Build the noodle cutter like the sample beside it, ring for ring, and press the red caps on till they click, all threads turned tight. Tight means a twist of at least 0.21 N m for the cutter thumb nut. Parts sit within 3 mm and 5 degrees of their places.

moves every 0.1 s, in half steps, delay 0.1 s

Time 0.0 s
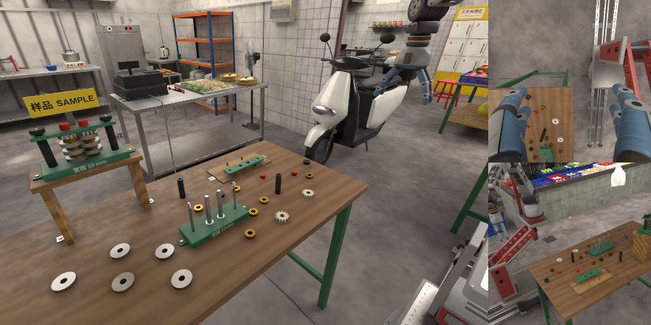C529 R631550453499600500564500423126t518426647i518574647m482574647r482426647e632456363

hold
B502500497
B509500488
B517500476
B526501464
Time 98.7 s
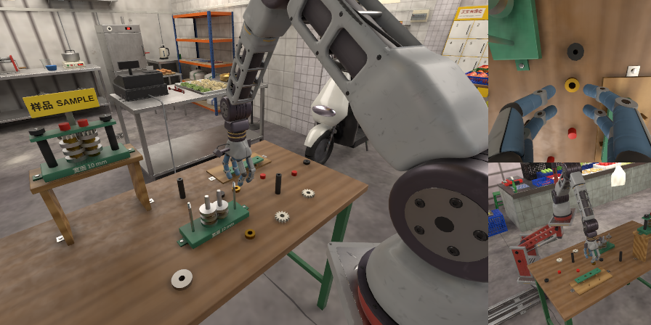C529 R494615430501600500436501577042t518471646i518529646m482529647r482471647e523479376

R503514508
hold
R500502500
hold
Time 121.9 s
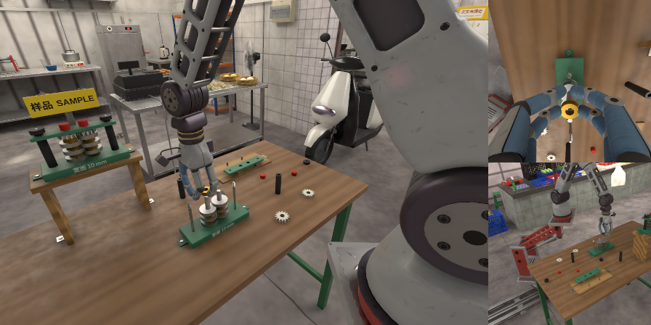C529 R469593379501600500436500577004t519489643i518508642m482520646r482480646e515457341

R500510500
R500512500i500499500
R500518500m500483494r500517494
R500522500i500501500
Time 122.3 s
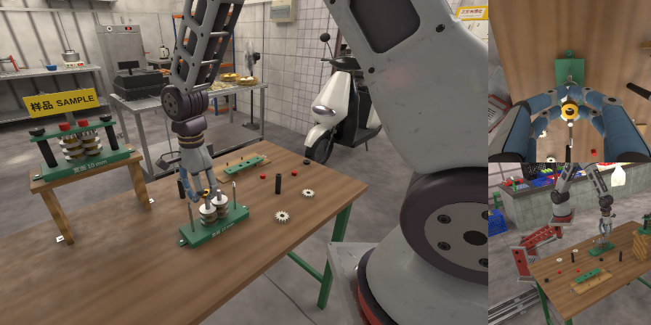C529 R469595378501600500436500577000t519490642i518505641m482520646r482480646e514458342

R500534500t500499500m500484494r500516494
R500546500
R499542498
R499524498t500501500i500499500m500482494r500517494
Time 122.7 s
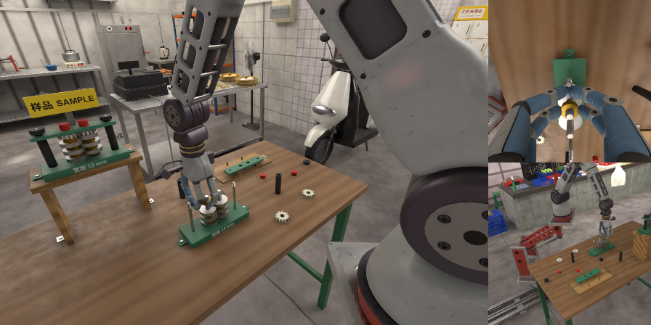C529 R469602379501600500436501577000t519490642i518506641m482520646r482480646e510462345

Ri500499499m500482493r500518493
R500502500
Rt500501500
R499500498r500517494
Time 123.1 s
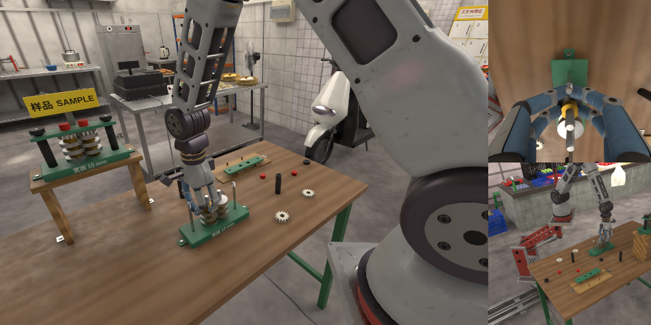C529 R469605379501600500436500576000t519490642i518505640m482520646r482480646e509464347

Ri500500501m500483494
Rt500497501i500503502m500486495r500513496
Rt500487503i500514504m500498499r500501499
Rt500478504i500525505m500511501r500489501
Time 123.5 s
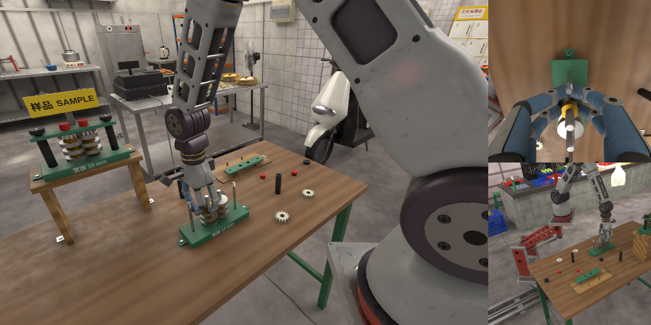C529 R469605378501600500436500577000t519490643i518506641m482520646r482480646e509464347

Rt500479503i500525504m500515501r500486501
Rm500514500r500486501
Rm500507500r500493500
hold
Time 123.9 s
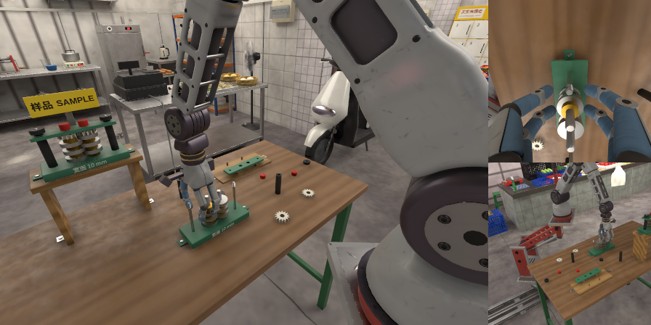C529 R469605378501600500436500576050t519467647i518532647m482533647r482467647e509464346

hold
R500492500
R500478500
R501458502
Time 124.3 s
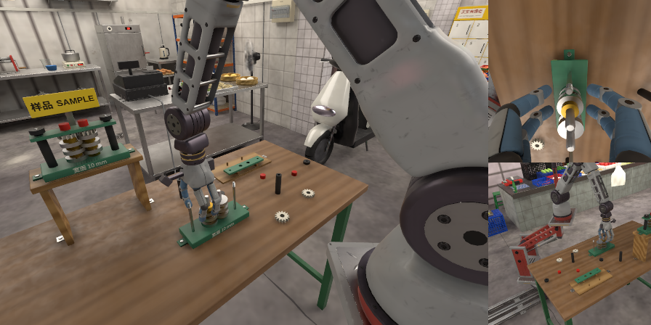C529 R469605378501600500436500577053t519465647i518534647m482535647r482465647e509463346

R504440502
R523442511
R549458523
R573474535500502500500
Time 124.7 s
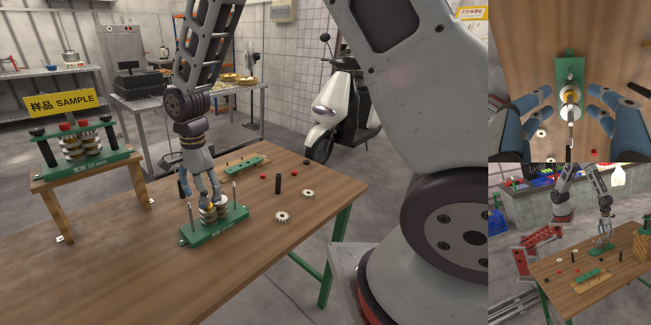C529 R471594379501600501436500576053t519465647i518535647m482535647r482465647e516457342

R588482542
R595490545
R596494543
R595498545
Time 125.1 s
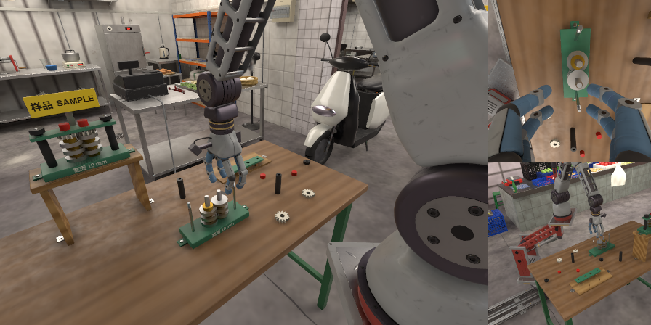C529 R486590387500600500436500577053t519465647i518535647m482535647r482465647e527453344

R596502546
R596508546
R595512545
R594520543499502498500
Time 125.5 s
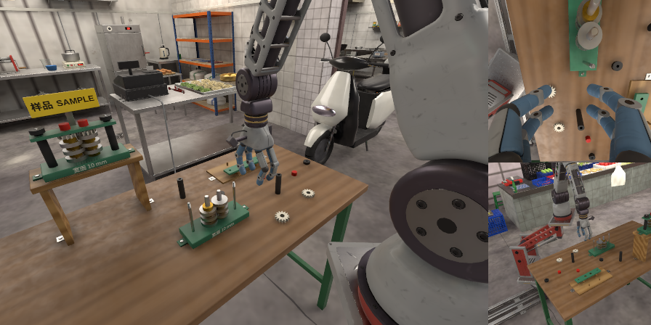C529 R510590398500600500436500577053t519465647i518535647m482535647r482465647e538451349

R592526544
R589532544
R587540540
R582552537
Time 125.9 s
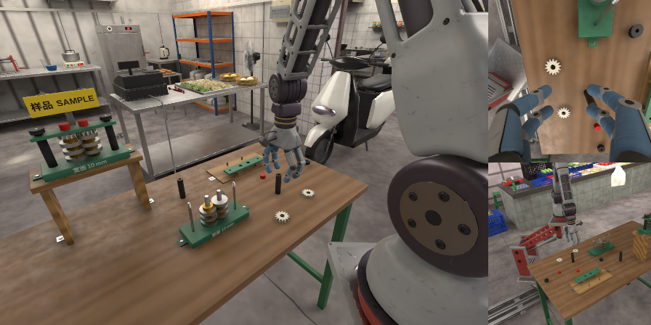C529 R530595407500600500437501578053t519465647i518535647m482535647r482465647e546454358

R575564534
R561570529
R547570523
R529556513
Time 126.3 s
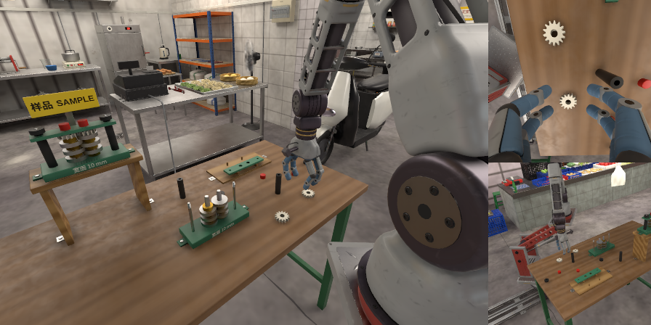C529 R546609415500600500437501578053t519465647i518535647m482535647r482465647e553463371

R515538507
R507520502
R504508502
R500502500
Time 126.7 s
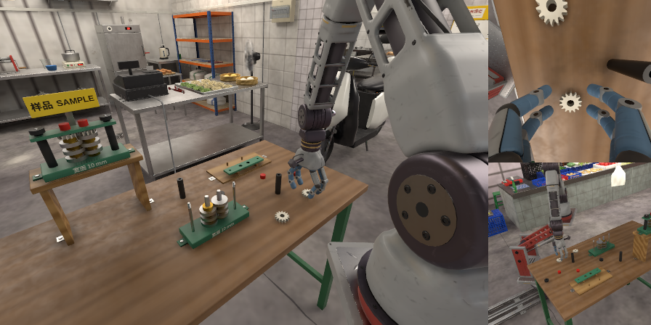C529 R550618417501600500437501578053t519465647i518535647m482535647r482465647e555469378

hold
hold
hold
R500512503500508500500
